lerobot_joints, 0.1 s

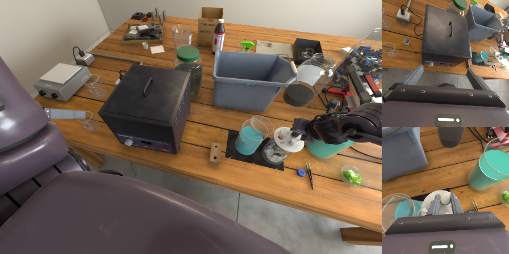R joints 104 42 -125 98 -41 -22 -40, 623 -202 209, 59 2 -81, 3 -100 0, 26. L joints 158 10 65 143 83 36 -52, 206 438 418, 67 -11 -73, 15 -95 29, 110. Torso joints 787. Base. Camera 119 33 728, 51 25 -82, 44 -90 0
{"right_j1.pos": 103.9, "right_j2.pos": 41.9, "right_j3.pos": -124.8, "right_j4.pos": 98.5, "right_j5.pos": -41.0, "right_j6.pos": -22.1, "right_j7.pos": -40.2, "right_grip.pos": 23, "left_j1.pos": 157.6, "left_j2.pos": 10.3, "left_j3.pos": 64.7, "left_j4.pos": 142.7, "left_j5.pos": 83.5, "left_j6.pos": 36.4, "left_j7.pos": -51.8, "left_grip.pos": 100, "t1.pos": 787.5, "forward.pos": 0.0, "left.pos": 0.0, "turn_left.pos": 0.0}

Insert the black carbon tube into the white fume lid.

{"right_j1.pos": 103.8, "right_j2.pos": 42.0, "right_j3.pos": -124.9, "right_j4.pos": 98.5, "right_j5.pos": -40.9, "right_j6.pos": -22.1, "right_j7.pos": -40.3, "right_grip.pos": 37, "left_j1.pos": 157.6, "left_j2.pos": 10.3, "left_j3.pos": 64.7, "left_j4.pos": 142.7, "left_j5.pos": 83.5, "left_j6.pos": 36.4, "left_j7.pos": -51.8, "left_grip.pos": 100, "t1.pos": 787.4, "forward.pos": 0.0, "left.pos": 0.0, "turn_left.pos": 0.0}
